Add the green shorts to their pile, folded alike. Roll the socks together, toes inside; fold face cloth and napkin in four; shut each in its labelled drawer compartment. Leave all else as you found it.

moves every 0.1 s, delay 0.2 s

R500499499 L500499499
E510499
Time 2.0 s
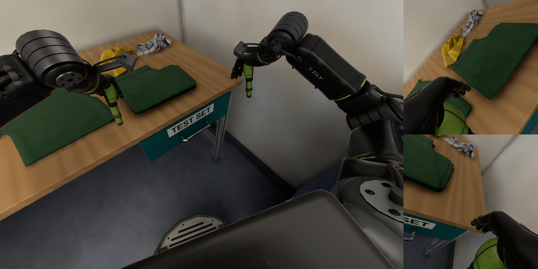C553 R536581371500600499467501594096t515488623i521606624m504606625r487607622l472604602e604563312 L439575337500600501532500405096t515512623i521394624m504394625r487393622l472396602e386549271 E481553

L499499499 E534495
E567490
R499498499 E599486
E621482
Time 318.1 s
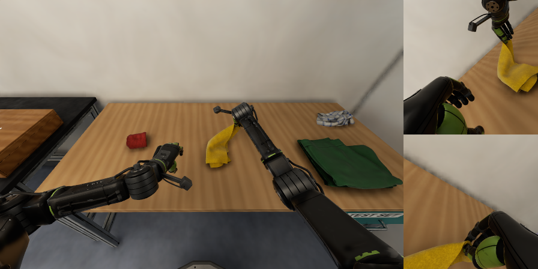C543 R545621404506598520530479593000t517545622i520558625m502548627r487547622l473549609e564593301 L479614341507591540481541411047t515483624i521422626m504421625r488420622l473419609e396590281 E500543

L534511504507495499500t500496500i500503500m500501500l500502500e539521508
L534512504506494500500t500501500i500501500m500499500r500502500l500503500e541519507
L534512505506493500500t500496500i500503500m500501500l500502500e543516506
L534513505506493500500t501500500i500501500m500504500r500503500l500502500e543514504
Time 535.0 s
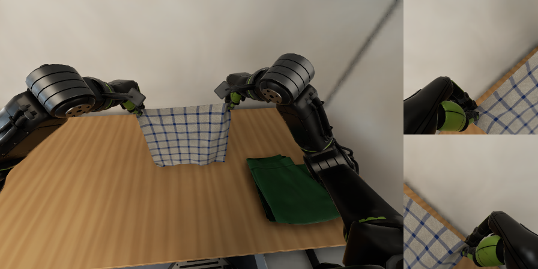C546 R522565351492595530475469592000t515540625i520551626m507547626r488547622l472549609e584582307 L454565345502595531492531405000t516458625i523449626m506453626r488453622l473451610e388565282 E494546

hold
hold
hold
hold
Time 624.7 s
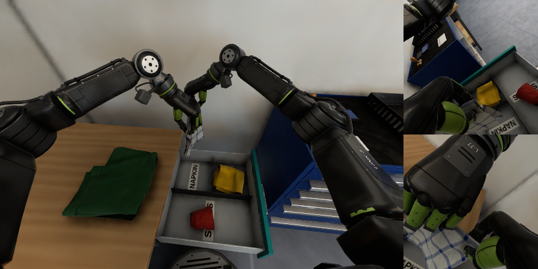C546 R493585370492600501401491507000t515543622i519558626m504557625r487551622l472552609e571557318 L488584343491600501401491507000t517454622i522440625m504440625r488445622l472443609e412549301 E494546

hold
hold
hold
hold
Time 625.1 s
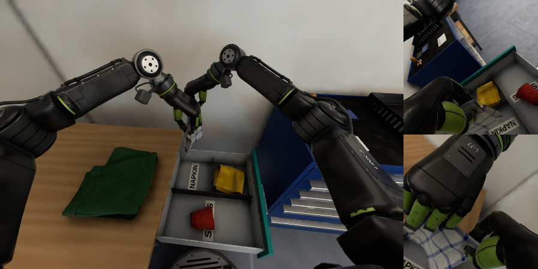C546 R493585370492600501401492507000t515543622i519558626m504557625r487551622l472552609e571557318 L488584343491600501401491507000t517454622i522440625m504440625r488445622l472443609e412549301 E494546

hold
hold
hold
hold
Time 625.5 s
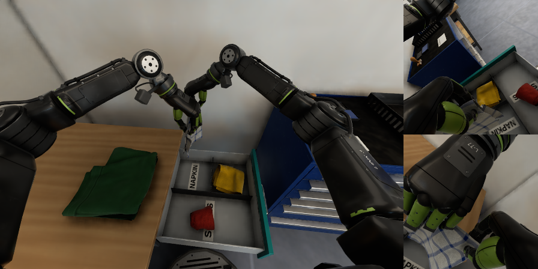C546 R493585370492600501401492507000t515543622i519558626m504557625r487551622l472552609e571557318 L488584343491600501401491507000t517454622i522440625m504440625r488445622l472443609e412549301 E494546

hold
hold
hold
hold
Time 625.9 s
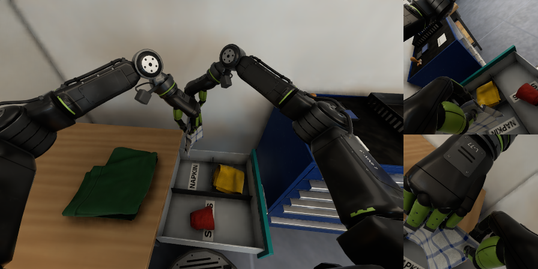C546 R493585370492600501401491507000t515543622i519558626m504557625r487551622l472552609e571557318 L488584343491600501401491507000t517454622i522440625m504440625r488445622l472443609e412549301 E494546

hold
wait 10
R500500499 L500500499
R500504499e497505501 L500504499e502506501
R500511498e498512501 L500511499e501513501
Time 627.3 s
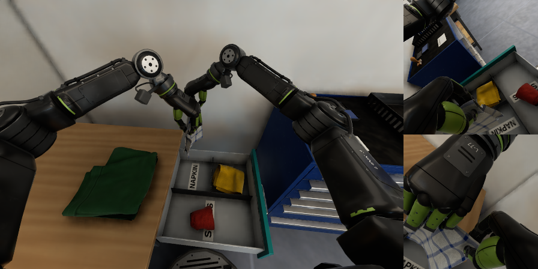C546 R493585370492600501401491507000t515543622i519558626m504557625r487551622l472552609e571557318 L488584343491600501401491507000t517454622i522440625m504440625r488445622l472443609e412549301 E494546

R500518498e498520500 L500518498e501520501
R500522499e498523500 L500522499e501523500
R500525499e498524500 L500526499e501525500
R500524499e498524500 L500525499e501524500
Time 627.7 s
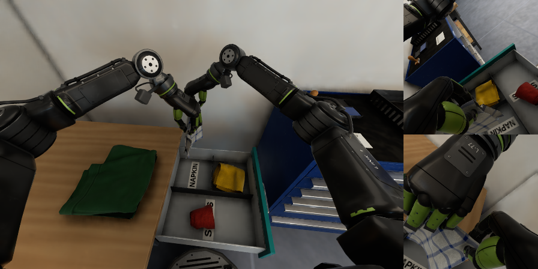C546 R493586370492600501401492507000t515543622i519558626m504557625r487551622l472552609e571557318 L488584343491600501401491507000t517454622i522440625m504440625r488445622l472443609e412549301 E494546

R500522499e498523500 L500521499e501523500
R500519498e498521500 L500518498e501521501
R500516498e498517501 L500516498e501519501
R500517499e498518501 L500518499e501519501
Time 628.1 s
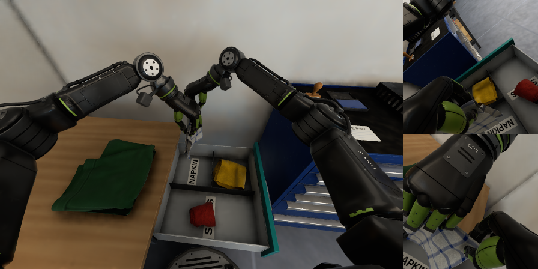C546 R493587370492600501401492507000t515543622i519558626m504557625r487551622l472552609e571558318 L488586344491600501401491507000t517454622i522440625m504440625r488445622l472443609e412550301 E494546

R500519499e498521501 L500519499e501521501
R500518499e498521501 L500518499e501521501
R500513499e498517501 L500513499e502518501
R500506499e498510500 L500506499
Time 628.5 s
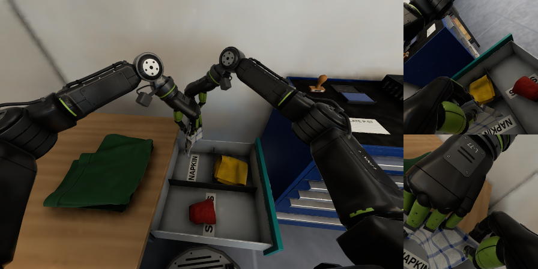C546 R493587370492600501401492507000t515543622i519558626m504557625r487551622l472552609e571558318 L488586344491600501401491507000t517454622i522440625m504440625r488445622l472443609e412549302 E494546

hold
R500498499
hold
hold
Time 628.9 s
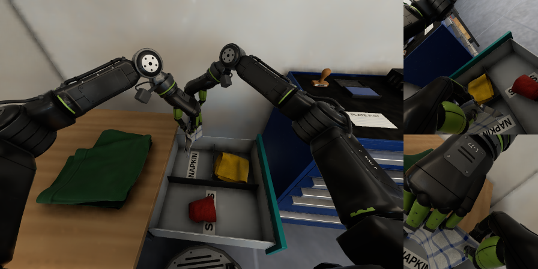C546 R493585371491600501401491507000t515543622i519558626m504557625r487551622l472552609e571557318 L488584344491600501401491507000t517454622i522440625m504440625r488445622l472443609e412548302 E494546

hold
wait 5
R500502498500500501500 L499502498500500501500
R499506498500500503500 L498506498500500503500
R498511498501501504500 L498510498500500504500
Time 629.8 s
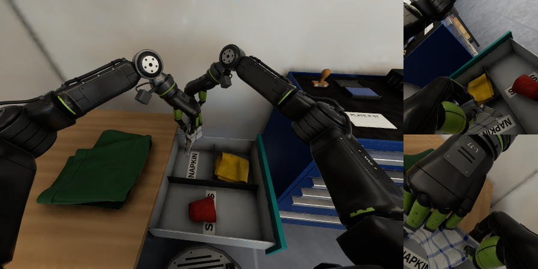C546 R493586370492600501401492507000t515543622i519558626m504557625r487551622l472552609e571557318 L488584344491600501401491507000t517454622i522440625m504440625r488445622l472443609e412549302 E494546

R497513498501501505500 L498513498501501505500
R497514498500500506500 L497514498501501505500
R497514498500500506500 L496514497501500505500
R497515497501501505500 L496514497501500506500
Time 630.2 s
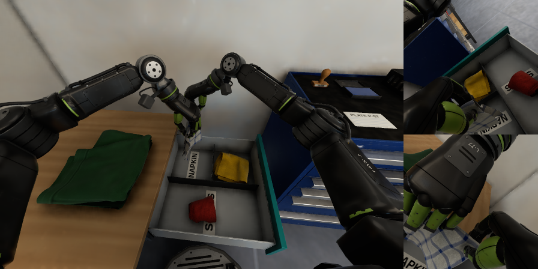C546 R492590370486599502401486508000t515543622i519558626m504557625r487551622l472552609e573562317 L487589343486599501401486508000t517454622i522440625m504440625r488445622l472443609e413549302 E494546

R497515497501501505500 L496514498500501506500
R497514498501500506500 L497514498500501505500
R496514498501500506500 L497514498501501505500
R496515498501501505500 L497514498501501506500
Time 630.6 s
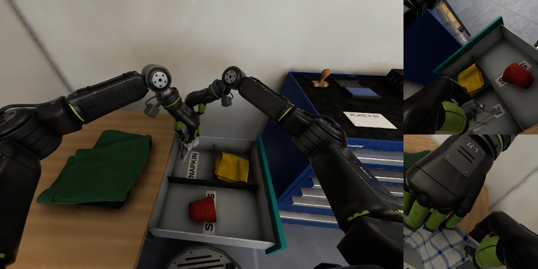C546 R490597369478597502403478509000t515543622i519558626m504557625r487551622l472552609e575569315 L485595343477597502403477508000t517454622i522440625m504440625r488445622l472443609e413551302 E494546

R497514497500501505500 L497513497500500506500
R497514497500500506500 L496514497500500506500
R497515498501500506500e501512495 L496514497501500505500
R497515498501501505500 L497514498501501505500
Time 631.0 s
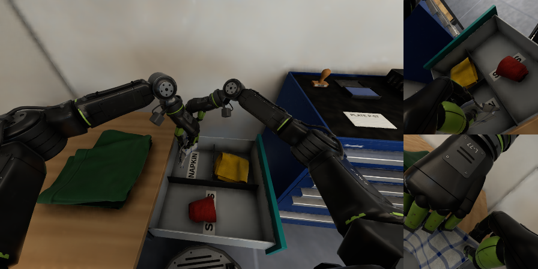C546 R488604369470595503405469509000t515543622i519558626m504557625r487551622l472552609e575576313 L484602342469595503405469509000t517454622i522440625m504440625r488445622l472443609e415552303 E494546

R497514498500501505500 L497514498501501505500
R497513498500500505500 L497512498501500505500
R497511498501500505500 L497510498500500504500e503499501
R498508498 L498507498500501503500
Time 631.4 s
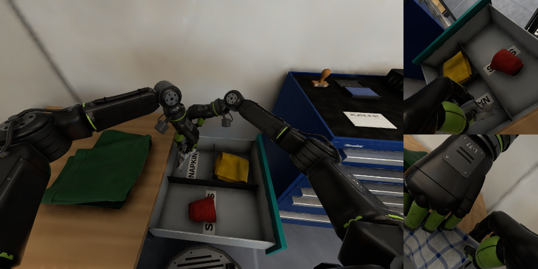C546 R487610369462592504408461510000t515543622i519558626m504557625r487551622l472552609e576581310 L482609342461592504408461509000t517454622i522440625m504440625r488445622l472443609e416554304 E494546

R499505498500501502500 L498505498
L499502498500500501500
L499500499
hold
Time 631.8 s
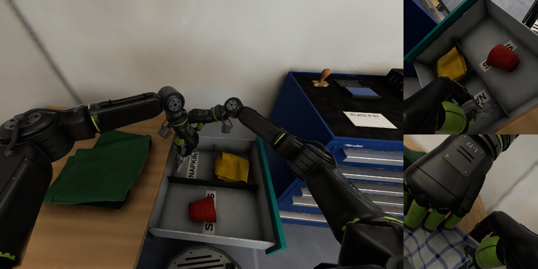C546 R486614368457590504411456510000t515543622i519558626m504557625r487551622l472552609e575585308 L481612342457590505410457510000t517454622i522440625m504440625r488445622l472443609e417554304 E494546

R500499499
hold
hold
R499499499
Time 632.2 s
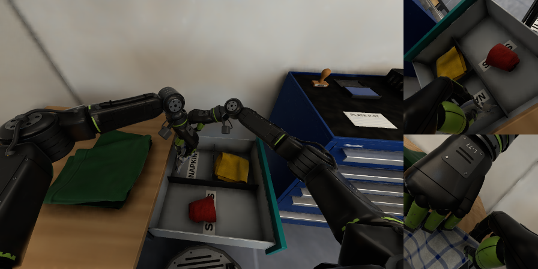C546 R486615368456590505411456510000t515543622i519558626m504557625r487551622l472552609e575585308 L481613342457590504410457510000t517454622i522440625m504440625r488445622l472443609e418554304 E494546

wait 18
R499499499
R498500500501499501500 L499500499
R497502500501499502500 L497502500501499501500
R495505501500499502500 L496505501
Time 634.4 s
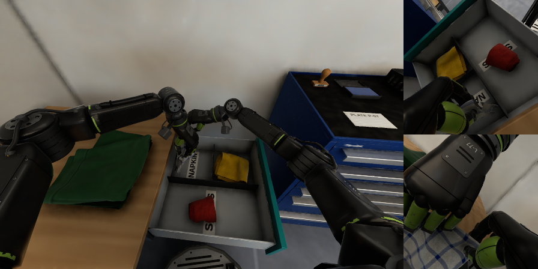C546 R485615368456590505411456510000t515543622i519558626m504557625r487551622l472552609e575585308 L481613342457590504410457510000t517454622i522440625m504440625r488445622l472443609e418554304 E494546

R493506501500499503500 L495506501500499502500
R493507501500499504500 L494506502500499502500
R494507501500499504500 L495506502500499501500
R493506501501498504500 L495506501500498501500
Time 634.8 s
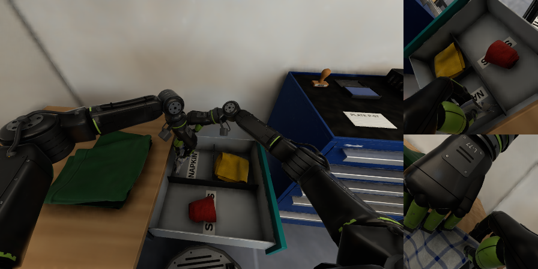C546 R483617369452588504413452508000t515543622i519558626m504557625r487551622l472552609e572587308 L479615342455589504411454508000t517454622i522440625m504440625r488445622l472443609e418554304 E494546

R494507502501498504500 L495506501501498502500
R494508502501498505500 L496507501501498503500
R496508501500498506500 L497508501500498502500
R498508500500498505500 L498508500500498502500
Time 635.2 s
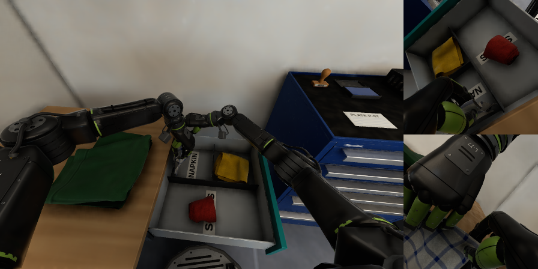C546 R480621370447585503416447506000t515543622i519558626m504557625r487551622l472552609e567590308 L476618343452588503412452506000t517454622i522440625m504440625r488445622l472443609e417556304 E494546

R499509499500498503500 L500508499
R500509499 L502508499500498500500
R500509498501498500500 L503509499
R502508499 L504509499501499500500
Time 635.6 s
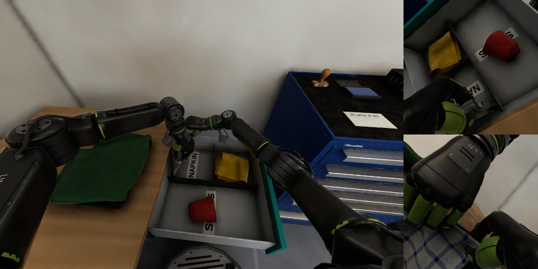C546 R479624371441581502419441503000t515543622i519558626m504557625r487551622l472552609e562592307 L476622344450587502413450504000t517454622i522440625m504440625r488445622l472443609e418557304 E494546

R503507499500500498500 L504508499
R505507498499500497500 L505507498500500499500
R507507498500500497500 L506507498500500498500
R508506499 L507506499
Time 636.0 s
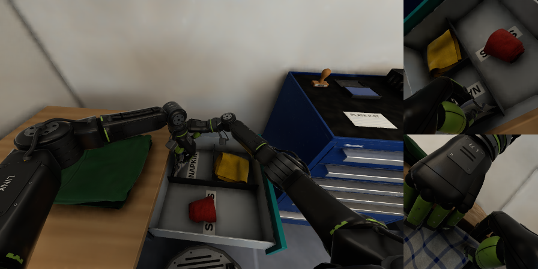C546 R480629371443582501418443502000t515543622i519558626m504557625r487551622l472552609e560592307 L478627344450587501413450502000t517454622i522440625m504440625r488445622l472443609e420560304 E494546

R508505498500500498500 L508505499500500499500
R508504499500500498500 L507504498500501499500
R506503499500501498500 L506504499
R504502498 L504503499500500499500
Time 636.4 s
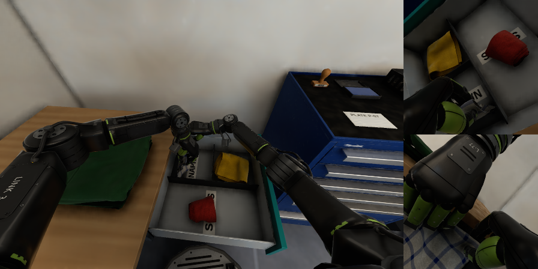C546 R483632370445584501416445502000t515543622i519558626m504557625r487551622l472552609e561593307 L481630343452588501412452502000t517454622i522440625m504440625r488445622l472443609e422562304 E494546

R503501498500500499500 L503501498
L501500499
hold
L500499499
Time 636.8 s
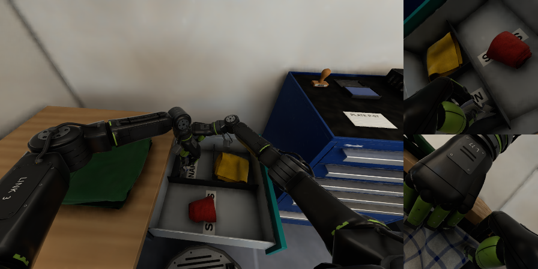C546 R485634370447585501415447502000t515543622i519558626m504557625r487551622l472552609e563593306 L482631343453588501412453502000t517454622i522440625m504440625r488445622l472443609e423563305 E494546

R500498499
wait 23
R501499499
R502500499 L502500499
R504501499500501499500 L504501498
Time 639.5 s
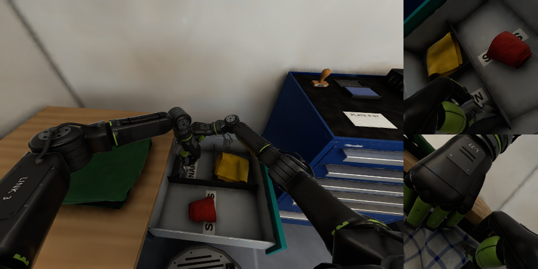C546 R485633370447585501415447502000t515543622i519558626m504557625r487551622l472552609e563593306 L483631343453588501412453502000t517454622i522440625m504440625r488445622l472443609e423563305 E494546

R507502498500501498500 L506503498500501499500
R509503497500501497500 L507504499500502498500
R509504498500501497500 L508504499
R509503498500501497500 L508503498500501499500e507500502
